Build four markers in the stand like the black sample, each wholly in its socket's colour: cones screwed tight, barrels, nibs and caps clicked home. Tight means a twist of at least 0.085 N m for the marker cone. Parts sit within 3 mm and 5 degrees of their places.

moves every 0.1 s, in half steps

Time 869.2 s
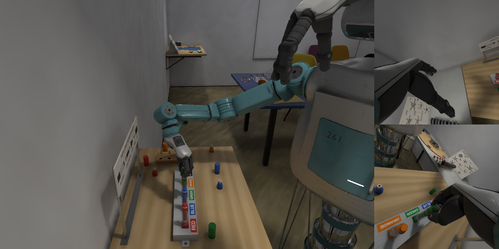C526 R497632425501600497550497413017t515531624i524563626m506563625e541594479 L547521344500600500585500552096t515512623i521394624m504394625e611517317

R502520501
R500520500
R500518500
R500514500
R500510500
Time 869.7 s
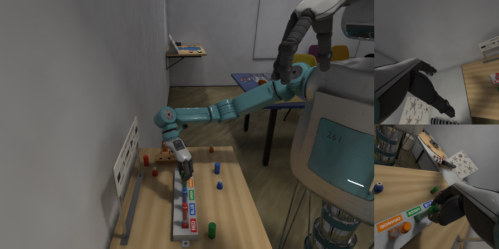C526 R497635425501600496550496414017t515531624i524563626m506564625e542596479 L548521344500600500585500552096t515512623i521394624m504394625e611517317

hold
hold
hold
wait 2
R502500501
R502494501
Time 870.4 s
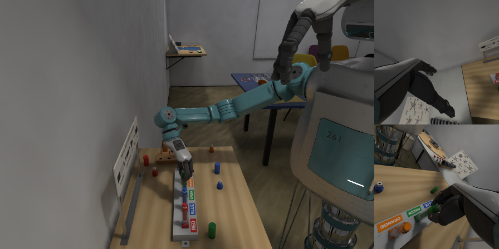C526 R497635425501600496550496414017t515531624i524563626m506564625e542596479 L547522344500600500585500552096t515512623i521394624m504394625e611517317

R500488500
R500484500
R500482500t503510497i499493498
R500482500
hold
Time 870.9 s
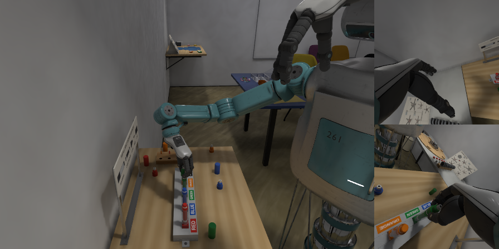C526 R497631425501600496550496414017t516531624i524563626m506563625e541595479 L547521344500600500585500552096t515512623i521394624m504394625e611517317

R500496500
hold
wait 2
R499502502t500511497m500496499
R501504504502500501500
R501510504
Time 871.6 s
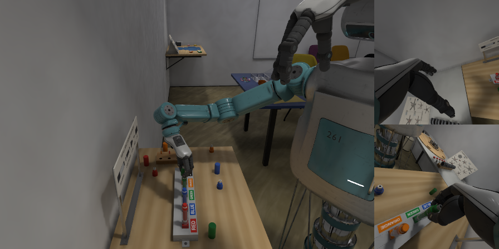C526 R497631425501600496550496414017t516531624i524563626m506563625e541595479 L547521344500600500585500552096t515512623i521394624m504394625e611517317

R500518500
R501520498
R500518500
R500514500
R500510500
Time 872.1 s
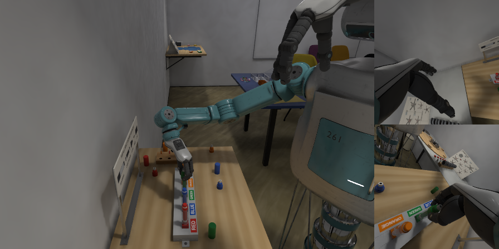C526 R497635425501600497550496414017t516531624i524563626m506563625e542596479 L547521344500600500585500552096t515512623i521394624m504394625e611517317

R500508500
hold
hold
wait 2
R500500500
R500494500
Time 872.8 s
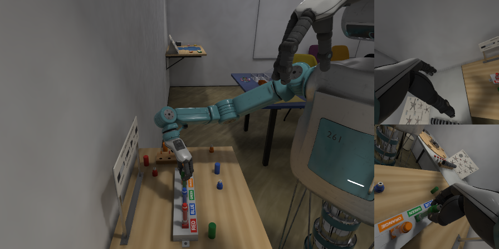C526 R497635425501600497550496414017t516531624i524563625m506563625e542596479 L548522344500600500585500552096t515512623i521394624m504394625e611517317

R500488500
R500482500
R500480500
R500482500
hold
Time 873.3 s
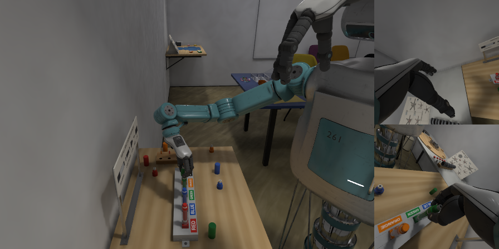C526 R497631425501600497550497414017t516531624i524563626m506563625e541595479 L547521344500600500585500552096t515512623i521394624m504394625e611517317

hold
R500500500
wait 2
R500502500501500503500
R503504499
R503512499501500503500
